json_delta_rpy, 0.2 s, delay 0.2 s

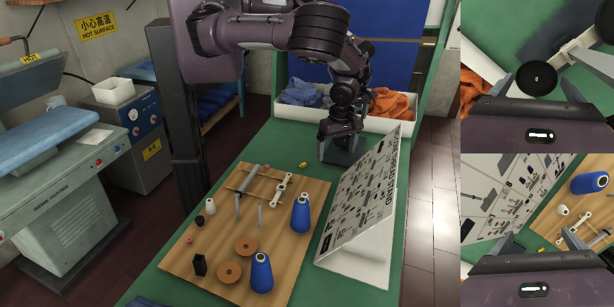R 426 -201 200, 0 0 -100, -94 -34 0, 100. L 579 163 116, 2 3 -100, -94 -35 -3, 100. Base. Camera 201 -985 756, -11 81 -57, 99 8 -9

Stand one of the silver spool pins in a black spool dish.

{"right": {"position": {"x": -39.1, "y": 37.3, "z": -8.0}, "rotation": {"roll": 0.1, "pitch": 0.1, "yaw": 0.0}, "grip": 0.55}, "left": {"position": {"x": -23.5, "y": -8.5, "z": 17.3}, "rotation": {"roll": 0.0, "pitch": 0.1, "yaw": 0.0}, "grip": 0.55}}
